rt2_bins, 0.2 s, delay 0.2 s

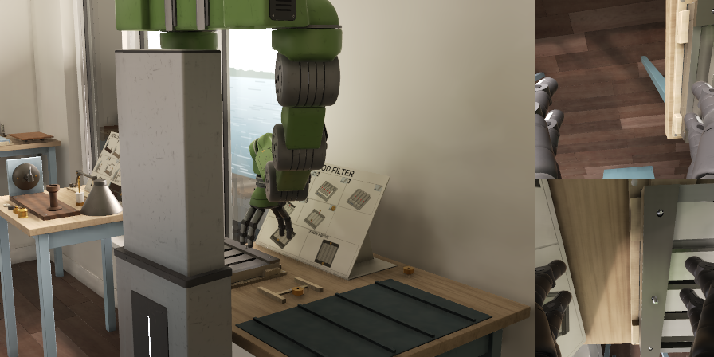R 363 247 78, 0 0 -100, -100 9 0, 118, tips 18 -66 147, 18 68 147, -18 68 147, -18 -67 147. L 270 553 148, 0 0 -100, -23 -97 0, 126, tips 18 74 147, 18 -74 147, -18 -74 147, -18 74 147. Base. Camera -861 -1152 626, 65 74 -20, 75 -66 0

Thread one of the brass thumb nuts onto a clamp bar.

0 134 95 128 128 128 117 69 128 129 129 128 122 129 128 122 129 128 133 129 128 128 128 128 128 128 0 128 128 128 128 128 128 128 128 128 128 128 128 128 128 128
